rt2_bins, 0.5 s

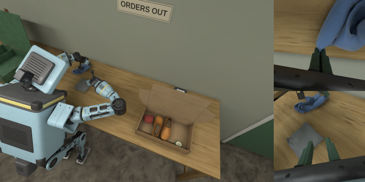R 504 -172 125, 53 55 -64, 72 -70 0, 31. L 773 1 48, 53 -18 -83, 33 94 0, 3. Base. Camera -200 -740 1071, 60 11 -79, 26 -96 6

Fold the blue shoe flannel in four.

0 128 128 128 128 128 128 184 107 138 176 125 121 132 255 128 128 128
